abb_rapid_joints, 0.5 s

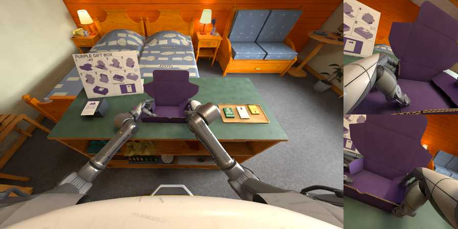R joints 13 14 -32 123 -1 -83 51, 574 -94 71, 14 29 -95, 99 -9 11, 43, tips 12 9 134, 23 93 137, 6 44 69, -11 79 131. L joints 10 27 -29 104 32 -23 55, 648 108 33, 24 -82 -51, -96 -14 -23, 65, tips 10 0 135, 15 -115 133, 7 -47 79, -11 -44 70. Torso joints 794. Base. Head 0 52. Camera 141 -2 629, 61 0 -80, 0 -100 0
T_ROB_R: MoveAbsJ [13.2,13.7,-32.1,123.3,-1.4,-83.4,51.1], vmax, fine, tool0;
T_ROB_R: g_MoveTo 43.5;
T_ROB_R: Set_thumb [11.8,8.9,133.8];
T_ROB_R: Set_index [23.1,93.4,136.9];
T_ROB_R: Set_middle [6.0,43.7,69.2];
T_ROB_R: Set_ring [-11.1,78.9,130.8];
T_ROB_L: MoveAbsJ [10.0,26.6,-28.5,103.8,32.3,-23.4,54.7], vmax, fine, tool0;
T_ROB_L: g_MoveTo 65.0;
T_ROB_L: Set_thumb [10.2,0.2,134.7];
T_ROB_L: Set_index [15.2,-114.9,132.8];
T_ROB_L: Set_middle [6.9,-47.1,79.2];
T_ROB_L: Set_ring [-10.8,-43.9,69.7];
Set_torso [794.1];
Set_base [0.0,0.0,0.0];
Set_head [-0.1,52.1];

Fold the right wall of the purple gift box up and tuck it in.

T_ROB_R: MoveAbsJ [17.0,14.4,-34.2,120.2,-0.1,-88.8,48.5], vmax, fine, tool0;
T_ROB_R: g_MoveTo 43.3;
T_ROB_R: Set_thumb [11.6,9.4,133.8];
T_ROB_R: Set_index [26.4,95.4,133.5];
T_ROB_R: Set_middle [6.0,43.6,69.2];
T_ROB_R: Set_ring [-11.2,83.5,132.3];
T_ROB_L: MoveAbsJ [9.6,25.9,-29.1,102.1,31.5,-20.6,52.7], vmax, fine, tool0;
T_ROB_L: g_MoveTo 67.9;
T_ROB_L: Set_thumb [8.8,5.4,133.6];
T_ROB_L: Set_index [16.7,-111.2,134.2];
T_ROB_L: Set_middle [6.9,-47.1,79.4];
T_ROB_L: Set_ring [-10.8,-43.9,69.8];
Set_torso [793.2];
Set_base [0.1,0.0,0.0];
